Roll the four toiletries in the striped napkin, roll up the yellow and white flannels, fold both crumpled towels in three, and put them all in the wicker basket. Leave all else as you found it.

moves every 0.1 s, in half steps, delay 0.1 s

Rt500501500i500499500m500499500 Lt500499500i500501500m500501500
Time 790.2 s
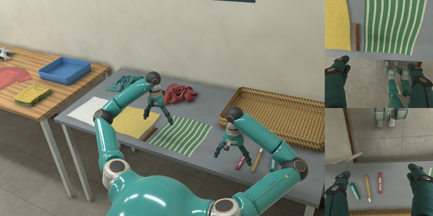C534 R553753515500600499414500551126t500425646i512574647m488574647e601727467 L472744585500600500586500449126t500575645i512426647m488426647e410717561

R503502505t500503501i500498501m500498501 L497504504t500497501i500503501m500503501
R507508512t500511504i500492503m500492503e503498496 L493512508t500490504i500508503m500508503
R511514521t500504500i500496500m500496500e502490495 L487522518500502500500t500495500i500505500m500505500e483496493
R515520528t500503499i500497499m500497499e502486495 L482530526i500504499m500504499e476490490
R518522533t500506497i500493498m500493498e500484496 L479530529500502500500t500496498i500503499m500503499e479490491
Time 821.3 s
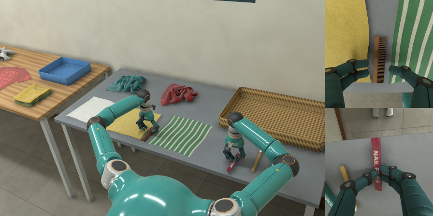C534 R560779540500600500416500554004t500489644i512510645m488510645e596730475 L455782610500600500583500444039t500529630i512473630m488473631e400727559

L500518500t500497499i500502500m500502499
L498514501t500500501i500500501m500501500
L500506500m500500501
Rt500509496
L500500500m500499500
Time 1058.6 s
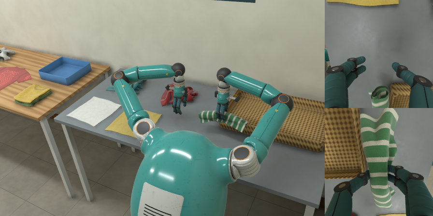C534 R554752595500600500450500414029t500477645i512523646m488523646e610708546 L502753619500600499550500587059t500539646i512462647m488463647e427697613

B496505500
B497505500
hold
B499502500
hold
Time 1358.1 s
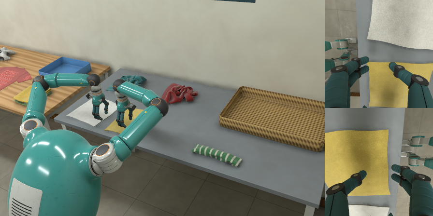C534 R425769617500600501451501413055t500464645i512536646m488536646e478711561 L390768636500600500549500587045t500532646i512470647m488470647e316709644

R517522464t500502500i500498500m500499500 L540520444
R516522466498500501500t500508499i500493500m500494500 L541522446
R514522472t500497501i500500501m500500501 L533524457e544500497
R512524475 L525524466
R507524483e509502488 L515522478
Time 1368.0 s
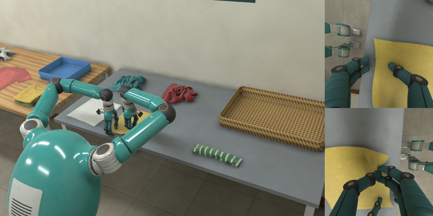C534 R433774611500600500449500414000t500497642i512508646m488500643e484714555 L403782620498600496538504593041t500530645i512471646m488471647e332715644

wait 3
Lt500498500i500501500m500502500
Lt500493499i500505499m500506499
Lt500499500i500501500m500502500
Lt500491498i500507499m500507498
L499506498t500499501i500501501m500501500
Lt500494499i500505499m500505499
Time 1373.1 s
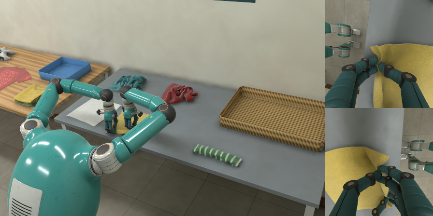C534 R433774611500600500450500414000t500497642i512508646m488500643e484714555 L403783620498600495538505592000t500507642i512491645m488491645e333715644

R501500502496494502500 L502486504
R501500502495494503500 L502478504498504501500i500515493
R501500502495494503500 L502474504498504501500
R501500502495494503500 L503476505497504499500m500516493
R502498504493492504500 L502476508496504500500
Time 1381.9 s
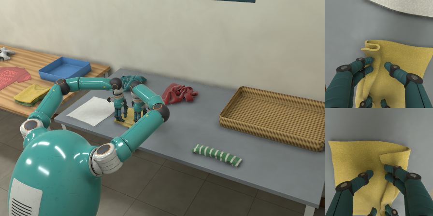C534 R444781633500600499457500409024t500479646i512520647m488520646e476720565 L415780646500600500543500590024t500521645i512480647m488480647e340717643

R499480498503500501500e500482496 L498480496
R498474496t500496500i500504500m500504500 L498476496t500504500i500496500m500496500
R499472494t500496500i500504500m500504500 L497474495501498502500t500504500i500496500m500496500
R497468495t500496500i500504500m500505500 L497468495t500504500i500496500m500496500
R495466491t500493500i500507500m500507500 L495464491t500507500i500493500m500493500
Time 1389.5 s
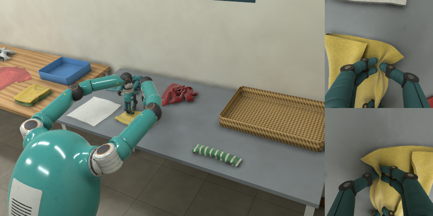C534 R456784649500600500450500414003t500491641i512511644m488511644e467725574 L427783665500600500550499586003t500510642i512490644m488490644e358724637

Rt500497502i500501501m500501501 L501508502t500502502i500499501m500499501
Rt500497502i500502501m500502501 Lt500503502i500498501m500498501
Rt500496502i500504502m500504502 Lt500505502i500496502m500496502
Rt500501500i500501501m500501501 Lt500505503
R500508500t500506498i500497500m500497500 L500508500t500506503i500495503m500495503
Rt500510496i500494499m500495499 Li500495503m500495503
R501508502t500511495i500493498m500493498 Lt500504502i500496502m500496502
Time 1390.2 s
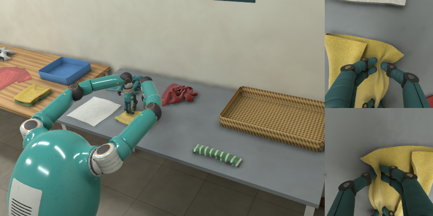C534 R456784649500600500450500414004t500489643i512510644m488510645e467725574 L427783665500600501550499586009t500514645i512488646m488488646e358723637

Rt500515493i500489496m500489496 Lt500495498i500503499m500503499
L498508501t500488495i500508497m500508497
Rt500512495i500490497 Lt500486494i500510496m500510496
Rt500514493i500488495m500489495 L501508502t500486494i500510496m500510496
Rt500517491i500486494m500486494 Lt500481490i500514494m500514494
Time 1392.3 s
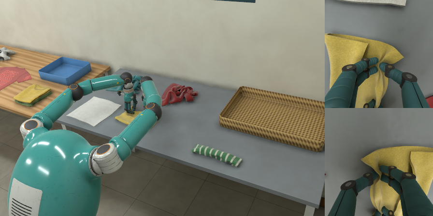C534 R456783649500600501450501414000t500492643i512509645m488509645e467724574 L427782665501600501550499586001t500509643i512491645m488491645e357722637

R499468498504500498500 L498468496
R501468497503500496500 L498468496504500498500
R498470496503500496500 L498468496504500498500
R497466495505500497500m500485493 L495466496503500496500
R495454491507500496500 L494456489504500495500
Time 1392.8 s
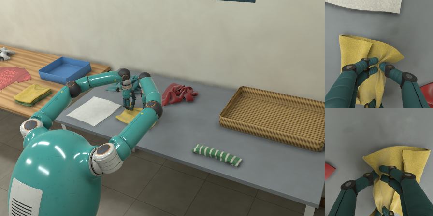C534 R456775648503600504450505414000t500492643i512509645m488509645e469719572 L427774664502600504551495586001t500509643i512491645m488491645e354717638

R492442486509500495500 L492442486509500495500
R490436482511500494500e515460478 L490436485511500494500
R490436482511500494500e513458474 L490436485511500494500m500515493
R491436484509500495500 L490438485511500494500
R491438484509500495500 L491436484511500494500
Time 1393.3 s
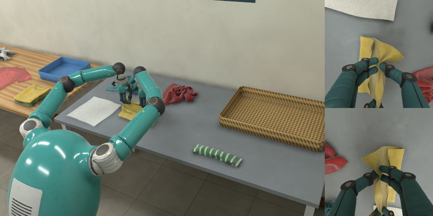C534 R454759645508599513450515414000t500492643i512509645m488509645e473710566 L425758661508599513550485585001t500509644i512491645m488491645e346708638

R493434488511500494500 L493432488511500494500
R497430490512500493500m500485493 L495430491512500493500
R497426495513500491500 L497428495514500492500
R499426498515500490500e495460482 L497424499514500492500
R500426500516500491500e493460483 L498424501514500492500
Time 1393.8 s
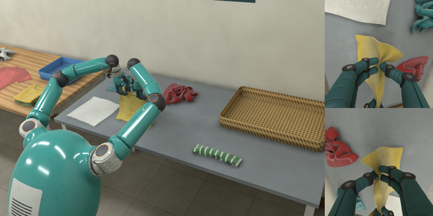C534 R453740643514596524452528417000t500492643i512508645m488508645e473700561 L423739659514596524549472583001t500509644i512492644m488492644e342698636

R500426500516500491500e493464483 L501426502516500491500
R505432504516500491500 L503434505516500491500
R507442510514500492500 L506442511515500490500
R510462518511502494500 L510462518511500492500
R512478523509502495500 L512478523509500495500
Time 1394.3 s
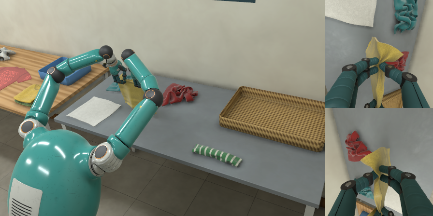C534 R454722645521591537455542421000t500491643i512508644m488508645e471693559 L424721661522590537546457578001t500510644i512492644m488492644e341691633

R511490521507500496500 L511490521
R510496515 L508496514504500498500
L504498507
R501500502502500499500
hold
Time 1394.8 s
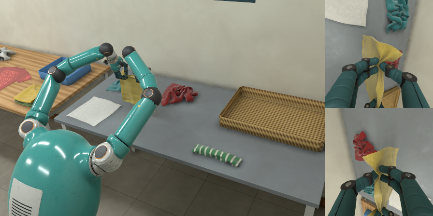C534 R456720649523589540456546423000t500491643i512508644m488508645e470694560 L427719665524589540545454576001t500510644i512492644m488492644e342691632

hold
hold
hold
hold
hold
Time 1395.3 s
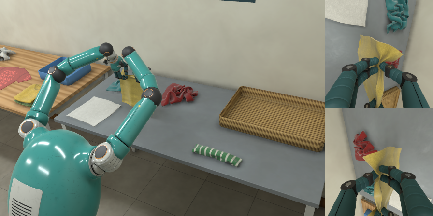C534 R456720649523588540456547424000t500491643i512508644m488508645e470694559 L427719665524589540545454576001t500510644i512492644m488492644e342691632

hold
hold
hold
hold
hold
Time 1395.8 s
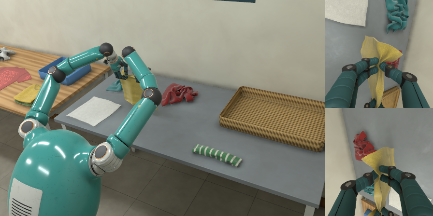C534 R456720649523588540456547424000t500491643i512508644m488508645e470694559 L427719665524589540545454576001t500510644i512492644m488492644e342691632

hold
hold
hold
hold
hold
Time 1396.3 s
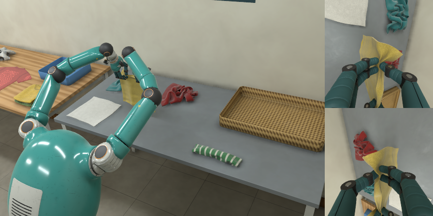C534 R456720649523588540456547424000t500491643i512508644m488508645e470694559 L427719665524589540545454576001t500510644i512492644m488492644e342691632

hold
hold
hold
hold
hold
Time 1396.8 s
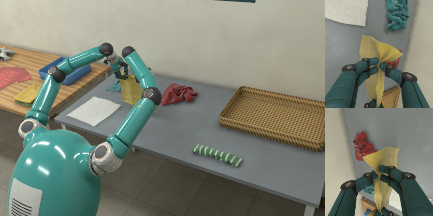C534 R456720649523588540456547424000t500491643i512508644m488508645e470694559 L427719665524589540545454576001t500510644i512492644m488492644e342691632

hold
hold
hold
hold
hold
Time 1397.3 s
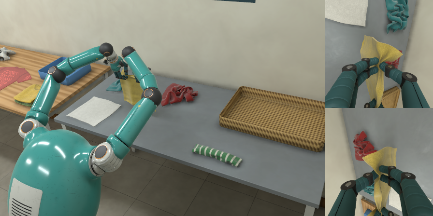C534 R456720649523588540456547424000t500491643i512508644m488508645e470694559 L427719665524589540545454576001t500510644i512492644m488492644e342691632

hold
hold
hold
hold
hold
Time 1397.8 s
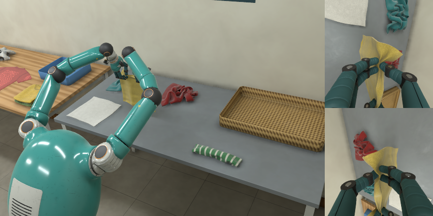C534 R456720649523588540456547424000t500491643i512508644m488508645e470694559 L427719665524589540545454576001t500510644i512492644m488492644e342691632

hold
hold
hold
hold
R494500489498500501500 L495500491
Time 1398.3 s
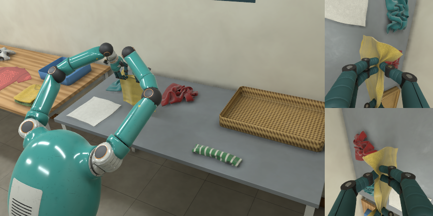C534 R456720649523588540456547424000t500491643i512508644m488508645e470694559 L427719665524589540545454576001t500510644i512492644m488492644e342691632

R489502479 L487502480498498501500
R481502465496500502500 L479502466495500503500
R476504456493500504500 L476504456493500504500
R473504453493500504500e510490481 L473504453493500504500
R472506452492500502500 L472506452494500506500e474488498
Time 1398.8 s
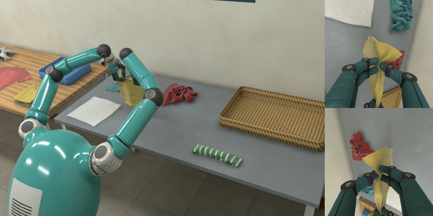C534 R451721641521590537455543422000t500491643i512508644m488508645e473693555 L422720657522590537546457578001t500510644i512492644m488492644e337690633

R473504451493500504500 L472506452494500506500
R473504451493500504500 L474504453493500504500
R474506453493502504500 L474504453493500504500
R471506454493500504500 L473504453493498504500
R473504453491500505500 L473504453493498504500
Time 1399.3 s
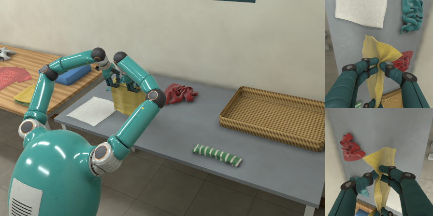C534 R444722628519593532453537420000t500491643i512508645m488508645e476691551 L415721644519593532547463580001t500510644i512492644m488492644e332688633

R473504451491500505500 L474504453493500504500
R473504453493500504500e505490484 L474506453493500504500
R473504453493500504500 L474506453493500504500
R473504453493500504500 L472504452493500504500
R473506453493500504500 L473504453493500504500
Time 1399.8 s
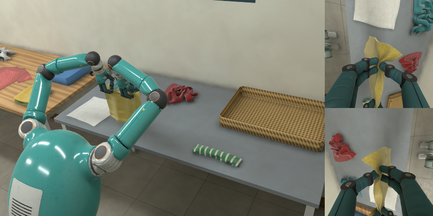C534 R436723615516595526452530418000t500492643i512508645m488508645e477690547 L407723631516595527548469582001t500510644i512492644m488492644e327687633

R475506459493500504500t500519490 L478506460493500504500
R482508467493500504500 L482508467493500504500
R488508477493500504500 L487508475493500504500
R491510484495500503500 L491508484495500503500m500515493
R493510488495500503500 L493512488496500505500
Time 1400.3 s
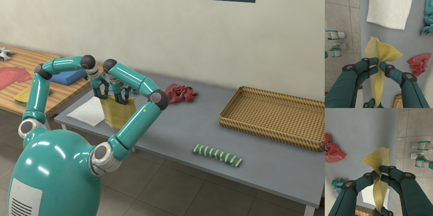C534 R431725606513597521451524416000t500492643i512509645m488509645e478690546 L402724622513597521548475584001t500509644i512492644m488492645e326687633

R494512489495500503500i500484493 L494512489495500503500
R496514493496500502500m500484493 L496514493496500502500
R496516497 L498516496498500501500
R499518498 L500518500
R501518502e503502496 L502518504e496502502
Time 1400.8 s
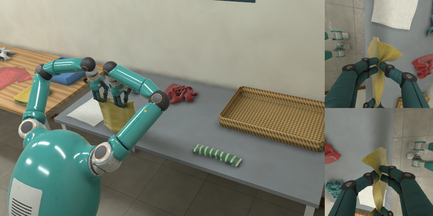C534 R429729603511598518451521415000t500492643i512508645m488508645e479692546 L401728619511598519549479585001t500509644i512492645m488492645e326688634

R504520507498500501500t500519489 L504520507
R506520511 L505520509498500501500
R509522516498502501500 L508524514
R510524519499500503500 L512524518498500501500i500515493
R510526519499500503500 L511524521496500502500
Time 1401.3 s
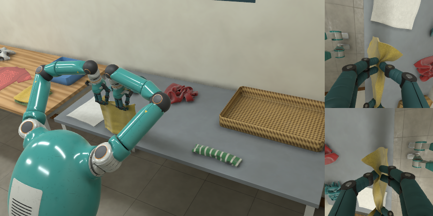C534 R431734606510598517450520415000t500492643i512508645m488508645e480694547 L402734622510598518549480585001t500509644i512492645m488492645e327691635

R512526518496500502500 L511524521
R514526522 L512528523498500501500
R514528526496500502500 L513530525496500502500
R516532530 L516534530496500502500
R520536532496500502500 L518536533496500502500
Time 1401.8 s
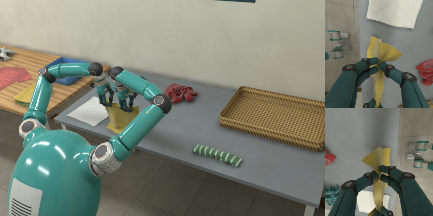C534 R434742612508599514450516415000t500492643i512508645m488508645e481699551 L406741628508599515549483585001t500509644i512491645m488492645e329696638

R520538532496500502500e499514512 L520536532496500502500
R520538532496500502500e499518514 L520538532496500502500
R518534533497500504500e498520517 L519538535496500502500
R519536535496500505500 L519538535495500503500
R521536534496500502500 L519536535
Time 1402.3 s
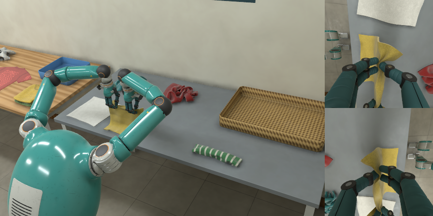C534 R440752621506599510450512414000t500492643i512508645m488508645e480704555 L411751637506599511550488586001t500509644i512491645m488491645e334702640

R521538534496500502500 L518536533496500502500
R521536534496500502500 L518536533495500503500
R521536534496500502500 L519536535
R520534537496500502500 L522536536496500502500
R520534537496502502500 L520534537496500502500
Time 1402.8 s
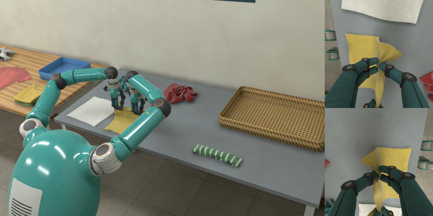C534 R445762630504600506450507414000t500492643i512509645m488509645e478711561 L416761646504600507550492586001t500509644i512491645m488491645e340708641

R522534536496502502500 L519534535496500502500
R521536534496500502500 L519534535496500502500
R521536534496500502500e481516524 L522536536496500502500
R522534536497500504500 L522534536496500502500
R519530535497500504500 L518532533496500502500
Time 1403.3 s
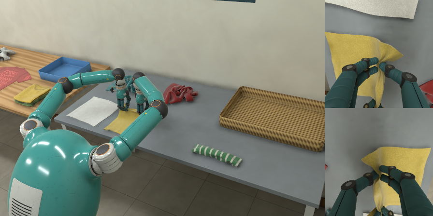C534 R451771639501600501449502414000t500492643i512509645m488509645e473717568 L422771656501600502550497586000t500509644i512491645m488491645e348715640

R518530533 L517528532
R516524530 L516524530498500501500
R515518524 L514518526
R514516522 L512518523
R514516522 L511516521
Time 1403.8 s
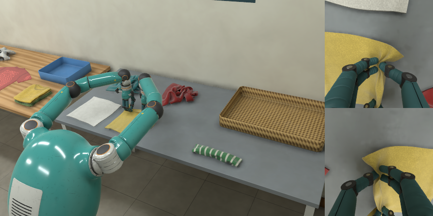C534 R455778647500600500449500414000t500492643i512509645m488509645e468722573 L426777664500600500550500586000t500509643i512491645m488491645e357721637

R510514519 L510512518
R508510514 L508508514
L504504507
L501502502
hold
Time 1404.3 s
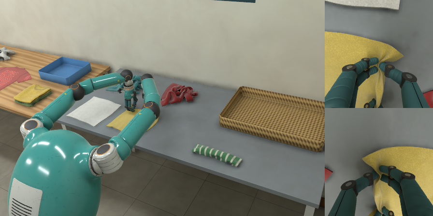C534 R457781651500600500449500414000t500492643i512509645m488509645e465723575 L428780667500600500550500586000t500509643i512491645m488491645e360723635

hold
Rt500517491i500485493m500486493 Lt500481490i500514494m500515494
Rt500515492i500487494m500487494 Lt500482491m500514494
R501500502498500501500t500514494i500488495m500488495 Lt500484492i500512495m500512495
R501498502t500506498i500495498m500495498 Lt500492497i500506498m500506498
Rt500494501i500505500m500505500 Lt500505501i500496501m500496501
Rt500490502i500507501m500507501 L499498498t500509501i500493501m500492501
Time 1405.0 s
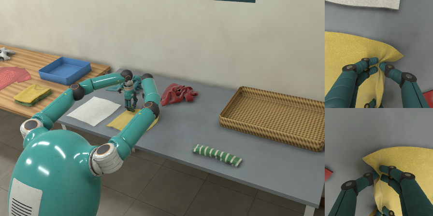C534 R457780651500600500449500414001t500492644i512509646m488509646e464723576 L428780667500600500550500586002t500509644i512491645m488491646e360723635

R499498498t500486502i500511501m500511501 Lt500513501i500488501m500488501
L501498497i500491501
R500494500t500492500i500508500m500508500 L501494497t500507500i500493500m500493500
R500490500t500496500i500505500m500505500 L499490498t500504500i500495500m500495500
R497488499t500494500i500507500m500507500 L499488498t500506500i500493500m500494500
